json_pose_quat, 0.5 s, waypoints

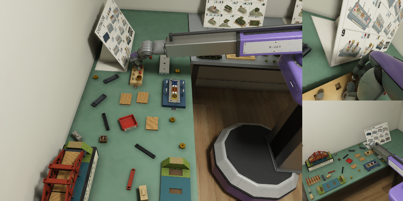R 883 -184 21, 0 0 -100, 56 -83 0, 7, tips 18 29 104, 18 66 105, 6 36 87, -9 31 78, -18 32 70. Base. Camera 746 916 975, 2 -66 -75, -100 -6 2
{"arm": {"position": [0.883, -0.184, 0.021], "rotation": [0.002, -0.957, -0.291, 0.001], "gripper": 0.007, "thumb": [0.018, 0.029, 0.104], "index": [0.018, 0.066, 0.105], "middle": [0.006, 0.036, 0.087], "ring": [-0.009, 0.031, 0.078], "little": [-0.018, 0.032, 0.070]}, "base": [0.000, 0.000, 0.000]}

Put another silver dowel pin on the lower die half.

{"arm": {"position": [0.883, -0.184, 0.020], "rotation": [0.000, -0.955, -0.296, -0.002], "gripper": 0.000, "thumb": [0.018, 0.035, 0.104], "index": [0.019, 0.058, 0.103], "middle": [0.006, 0.036, 0.086], "little": [-0.018, 0.032, 0.071]}}
